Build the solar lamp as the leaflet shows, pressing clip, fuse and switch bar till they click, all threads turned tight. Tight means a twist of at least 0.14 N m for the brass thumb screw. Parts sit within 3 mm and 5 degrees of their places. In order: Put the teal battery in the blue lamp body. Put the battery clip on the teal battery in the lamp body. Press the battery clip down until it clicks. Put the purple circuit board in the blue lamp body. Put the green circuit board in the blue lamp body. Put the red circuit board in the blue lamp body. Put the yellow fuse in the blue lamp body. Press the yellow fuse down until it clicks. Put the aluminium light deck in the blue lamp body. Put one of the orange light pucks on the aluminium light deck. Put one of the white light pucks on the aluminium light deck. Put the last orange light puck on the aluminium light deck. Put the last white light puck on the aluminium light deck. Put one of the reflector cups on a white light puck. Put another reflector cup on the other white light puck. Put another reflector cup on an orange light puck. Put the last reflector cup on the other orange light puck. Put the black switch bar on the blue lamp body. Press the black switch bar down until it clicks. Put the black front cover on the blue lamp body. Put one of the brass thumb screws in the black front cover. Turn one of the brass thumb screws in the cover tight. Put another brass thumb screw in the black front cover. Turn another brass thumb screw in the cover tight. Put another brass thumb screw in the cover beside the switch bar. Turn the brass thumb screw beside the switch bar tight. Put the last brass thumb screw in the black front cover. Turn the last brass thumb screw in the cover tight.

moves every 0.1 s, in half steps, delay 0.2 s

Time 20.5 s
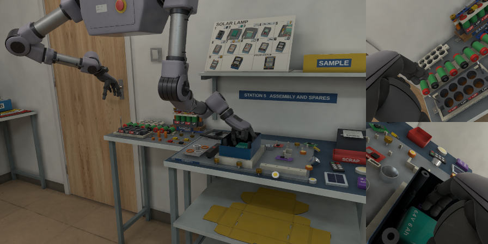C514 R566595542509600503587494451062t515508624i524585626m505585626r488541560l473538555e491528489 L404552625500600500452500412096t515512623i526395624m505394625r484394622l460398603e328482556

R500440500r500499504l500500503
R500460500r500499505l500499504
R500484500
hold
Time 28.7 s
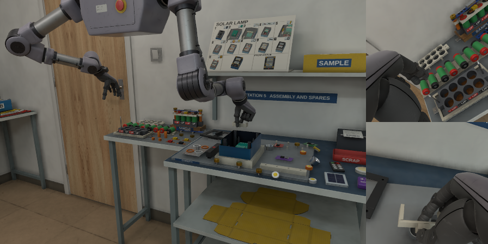C514 R563582565479596517578506562000t514537624i521557625m505545564r488542556l472539551e508525474 L404552625500600500452500412096t515512623i526395624m505394625r484394622l460398603e329482556

R455528534499458502500
R455532534500460500500
R454534535500460500500
R453534533500460500500t506514495m500500499r500501500l500501499
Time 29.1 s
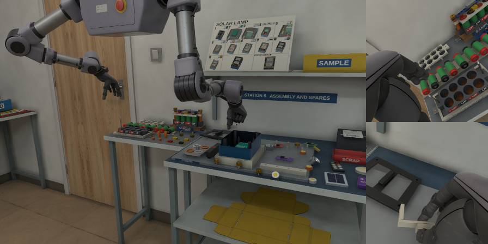C514 R554587571475596510557506582000t514537624i521557625m505545564r488542556l472539551e505527482 L404552625500600500452500412096t515512623i526395624m505394625r484394622l460398603e329482556

R453532533499460502500
R456532532499460502500
R454532535500458500500
R454534535500458500500
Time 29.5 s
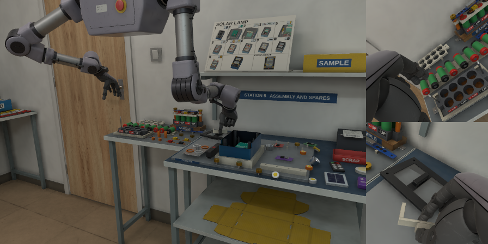C514 R544594578472596502531507595000t516537624i521557625m505545563r488543556l472540551e503529491 L404552625500600500452500412096t515512623i526395624m505394625r484394622l460398603e329482556

R452534534500460500500
R453534533498460499500
R454534531498460499500
R465528525500470500500t503515495
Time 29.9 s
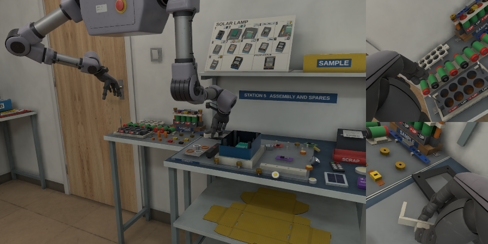C514 R534601584473596493503507600000t516537624i521557625m505545563r488543556l472540551e502530502 L404552625500600500452500412096t515512623i526395624m505394625r484394622l460398603e329482556

R485514513
hold
hold
R500500500
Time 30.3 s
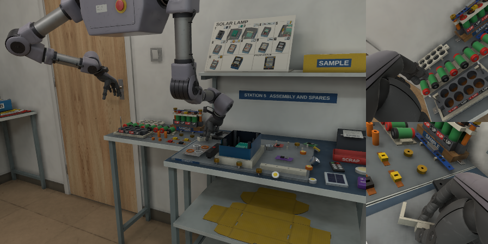C514 R530605587475596490489507599000t516537624i521557625m505545563r488543556l472540551e502530508 L404552625500600500452500412096t515512623i526395624m505394625r484394622l460398603e328482556

R500500500499494502500
R500502500501486503500
R502504501503478504500
R502504501503476504500
R502506501501480503500
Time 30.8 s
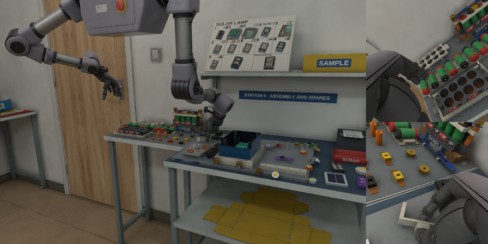C514 R530605587474596489483507598000t516537624i521557625m505545563r488543556l472540551e505530510 L404552625500600500452500412096t515512623i526395624m505394625r484394622l460398603e328482556

R502508501
R500510500
R500510500
R500508500
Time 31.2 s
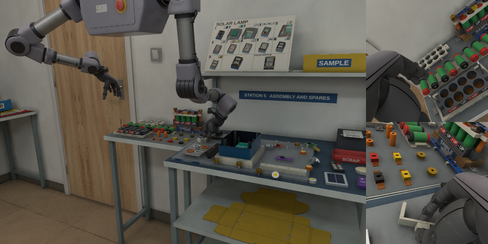C514 R530606587474596487472506596000t516537624i521557625m505545563r488543556l472540551e507529512 L404552625500600500452500412096t515512623i526395624m505394625r484394622l460398603e328482556

hold
R500500500t502515495
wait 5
Rt501508497i499492497
Rt500501500i500499500
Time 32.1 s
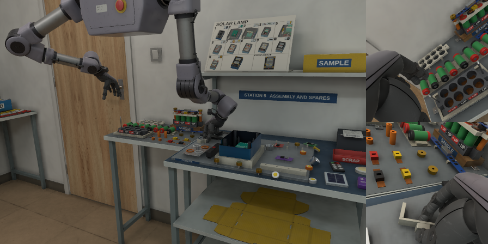C514 R530607588474596487472506596000t515536624i521558626m505545563r488543556l472540551e508529512 L404552625500600500452500412096t515512623i526395624m505394625r484394622l460398603e328482556

Rt500499500i500501500
hold
Rt500499500i500501500
Ri500501500
Rt500495500i500504500
Rt500492500i500506500m500499505r500498504l500498504
Rt500491500m500498507r500497506l501497505
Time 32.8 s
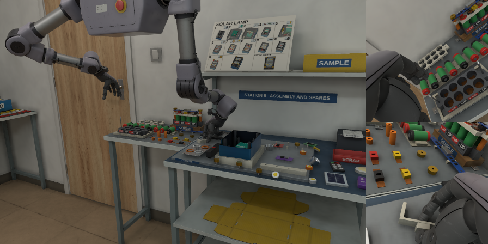C514 R530607588474596487472506596002t515535624i522559626m505545563r488543556l472540551e508529512 L404552625500600500452500412096t515512623i526395624m505394625r484394622l460398603e328482556

Rt500493500i500504500m500498508r500498507l501498506
Rt500499500i500503500m500500506r500499506l500499505
Rt500502500i500503500m500501505r500500504l500500504
Rr500500503
